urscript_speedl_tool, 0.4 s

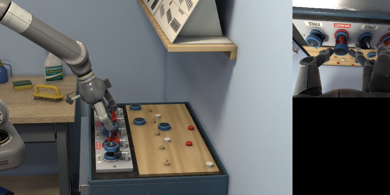R -120 691 1580, 41 91 5, -12 0 99, 46, tips 0 -37 176, 30 109 169, 0 33 178, -30 109 169. Base. Camera 799, 1 35 94, 100 -2 0

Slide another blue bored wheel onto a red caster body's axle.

speedl(in_tool([0.022, -0.001, 0.042, 0.00, 0.00, 0.00]), a=5)
rq_move(203)
set_thumb([0.000, 0.006, -0.002])
set_index([0.000, -0.005, 0.001])
set_middle([0.000, -0.011, -0.003])
set_ring([0.000, -0.001, 0.000])
set_base([0.000, 0.000, 0.000])
